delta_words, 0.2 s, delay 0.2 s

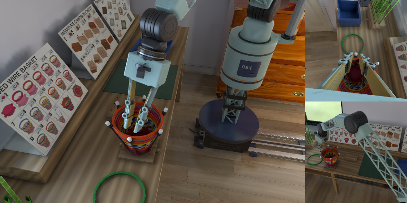R -66 600 568, -25 91 -33, -89 -9 44, 27. Base. Camera 859, 0 66 75, 100 0 0

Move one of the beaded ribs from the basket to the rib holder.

R left 5 down 15 near 7 tipnear 1 tipleft 1 B500500500
